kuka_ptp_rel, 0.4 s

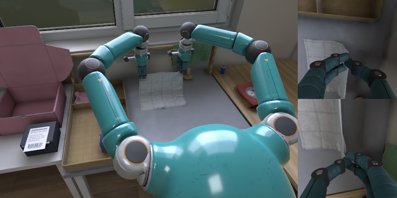R joints 143 50 -91 72 105 -88 52, 641 -97 124, 15 -1 -99, 99 -1 15, 0, tips 0 -2 145, 12 4 148, -12 2 147. L joints 143 54 -92 74 -74 88 50, 640 119 125, 13 0 -99, 99 0 13, 0, tips 0 3 143, 12 -4 145, -12 -6 146. Torso joints 264. Base. Camera -226 253 721, 74 -15 -65, -20 -98 0

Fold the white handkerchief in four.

R: PTP_REL {A1 -0.04, A2 2.86, A3 -0.05, A4 7.84, A5 -2.01, A6 2.42, A7 4.95}
L: PTP_REL {A1 0.05, A2 3.29, A3 -0.25, A4 8.11, A5 -2.09, A6 -2.81, A7 4.98}
L: GRIP(0.3)
